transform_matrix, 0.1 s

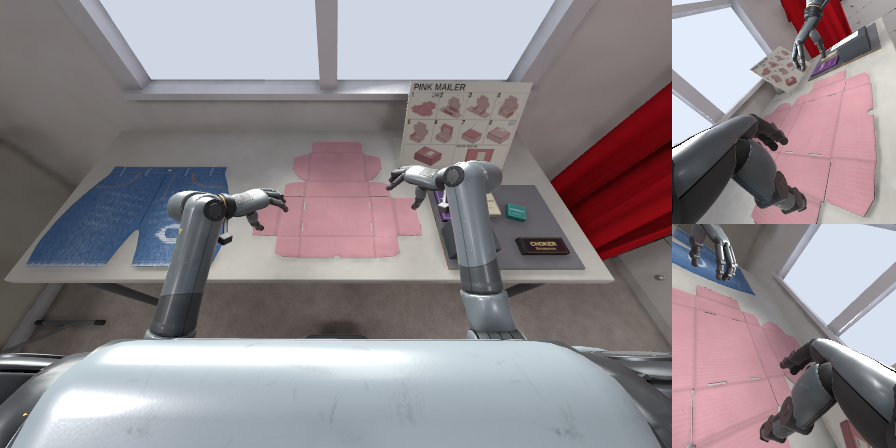R 555 -205 128, 14 14 -98, 70 68 20, 80, tips 17 -1 124, 28 94 127, 6 96 125, -17 96 121. L 486 194 109, 15 -17 -98, -68 70 -22, 74, tips 17 -4 125, 28 -93 126, 6 -95 125, -17 -94 121. Base. Camera 119 0 666, 52 0 -85, 0 -100 0
right matrix: -0.697 0.702 0.144 0.555 0.717 0.684 0.137 -0.205 -0.003 0.199 -0.980 0.128; gripper: 0.080; thumb: 0.017 -0.001 0.124; index: 0.028 0.094 0.127; middle: 0.006 0.096 0.125; ring: -0.017 0.096 0.121
left matrix: -0.721 -0.677 0.147 0.486 -0.693 0.702 -0.165 0.194 0.009 -0.221 -0.975 0.109; gripper: 0.074; thumb: 0.017 -0.004 0.125; index: 0.028 -0.093 0.126; middle: 0.006 -0.095 0.125; ring: -0.017 -0.094 0.121
base: 0.000 0.000 0.000

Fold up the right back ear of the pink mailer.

right matrix: -0.598 0.779 0.187 0.608 0.801 0.585 0.123 -0.205 -0.014 0.224 -0.975 0.111; gripper: 0.077; thumb: 0.017 0.001 0.123; index: 0.028 0.098 0.125; middle: 0.006 0.094 0.125; ring: -0.017 0.094 0.121
left matrix: -0.658 -0.731 0.182 0.493 -0.753 0.637 -0.166 0.191 0.005 -0.246 -0.969 0.077; gripper: 0.075; thumb: 0.017 -0.001 0.124; index: 0.028 -0.094 0.125; middle: 0.006 -0.092 0.125; ring: -0.017 -0.091 0.121
base: 0.000 0.000 0.001
